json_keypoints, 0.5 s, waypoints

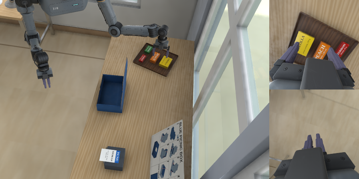R 456 -262 912, 36 -10 -93, -4 -99 10, 15. L 420 596 886, 20 -7 -98, -55 -83 -6, 94. Base. Camera 1577 -118 2324, -52 23 -82, 35 94 4
{"right": {"points": [413.7, -249.5, 1023.5, 457.1, -244.9, 910.4, 455.9, -279.3, 913.8]}, "left": {"points": [395.9, 603.7, 1003.5, 388.3, 548.3, 883.0, 451.6, 642.9, 889.4]}, "base": [0.0, 0.0, 0.000]}

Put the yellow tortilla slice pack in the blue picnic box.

{"right": {"points": [414.2, -249.2, 1023.4, 457.6, -244.7, 910.3, 456.3, -279.0, 913.7]}, "left": {"points": [406.5, 678.1, 994.5, 381.7, 621.2, 877.0, 465.5, 698.5, 877.2]}, "base": [-0.1, -0.2, 0.000]}
